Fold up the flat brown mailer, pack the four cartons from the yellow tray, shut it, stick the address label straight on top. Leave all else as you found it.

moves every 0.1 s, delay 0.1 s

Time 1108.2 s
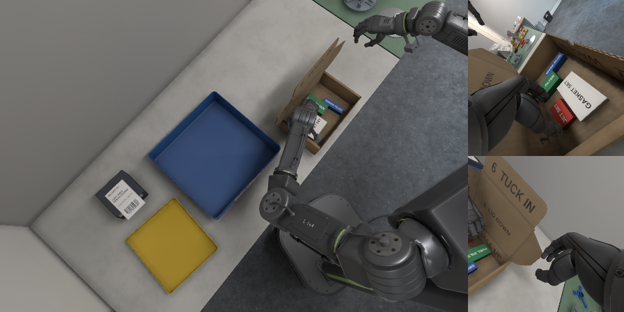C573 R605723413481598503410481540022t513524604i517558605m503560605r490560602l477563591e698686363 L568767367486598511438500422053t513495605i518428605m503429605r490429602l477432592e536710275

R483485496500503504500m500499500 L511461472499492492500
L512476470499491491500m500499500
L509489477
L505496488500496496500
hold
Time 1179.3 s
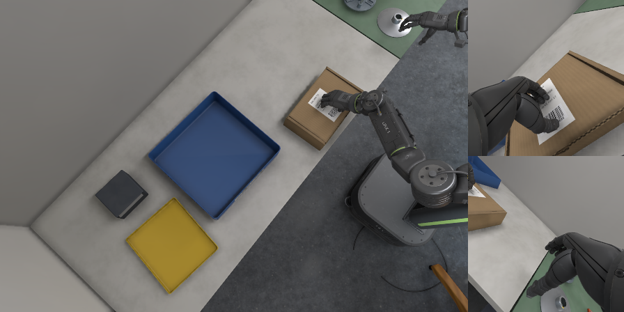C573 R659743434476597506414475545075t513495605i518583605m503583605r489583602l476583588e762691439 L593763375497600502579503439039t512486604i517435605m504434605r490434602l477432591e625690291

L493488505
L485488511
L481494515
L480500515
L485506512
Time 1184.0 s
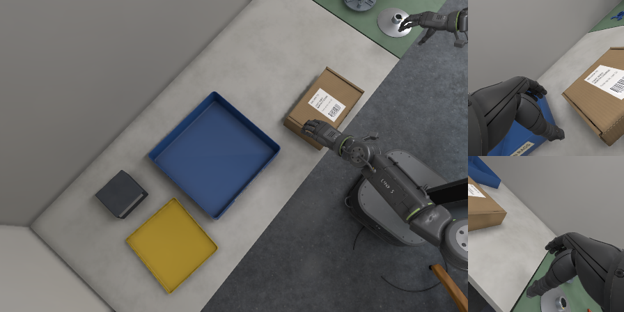C573 R659743434476597506414476545075t513495605i518583605m503583605r489583602l476583588e762691440 L571738339488598518570521431071t513502604i517419605m504419605r489419603l477418589e626669255

done
